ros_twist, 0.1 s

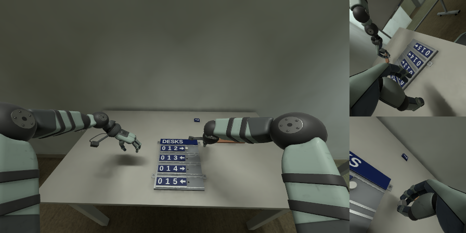R 603 -159 76, 1 1 -100, 95 -31 0, 9, tips 13 29 104, 20 50 105, 5 50 105, -8 35 47. L 510 228 137, 0 0 -100, -1 100 0, 48, tips 13 -9 105, 20 -69 106, 5 -69 105, -8 -34 55. Base. Camera 142 3 641, 78 2 -62, 3 -100 0

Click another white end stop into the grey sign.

right_twist: {linear: {x: -0.129, y: 0.226, z: -0.036}, angular: {x: 0.00, y: 0.00, z: 0.00}}
right_gripper: {position: 0.000}
right_thumb: {thumb_x: 0.000, thumb_y: 0.000, thumb_z: 0.000}
right_index: {index_x: 0.000, index_y: 0.000, index_z: 0.000}
right_middle: {middle_x: 0.000, middle_y: 0.000, middle_z: 0.000}
right_ring: {ring_x: 0.000, ring_y: 0.000, ring_z: 0.000}
left_twist: {linear: {x: 0.000, y: 0.000, z: 0.000}, angular: {x: 0.00, y: 0.00, z: 0.00}}
left_gripper: {position: 0.048}
left_thumb: {thumb_x: 0.000, thumb_y: 0.000, thumb_z: 0.000}
left_index: {index_x: 0.000, index_y: 0.000, index_z: 0.000}
left_middle: {middle_x: 0.000, middle_y: 0.000, middle_z: 0.000}
left_ring: {ring_x: 0.000, ring_y: 0.000, ring_z: 0.000}
cmd_vel: {linear: {x: 0.000, y: 0.000}, angular: {z: 0.00}}
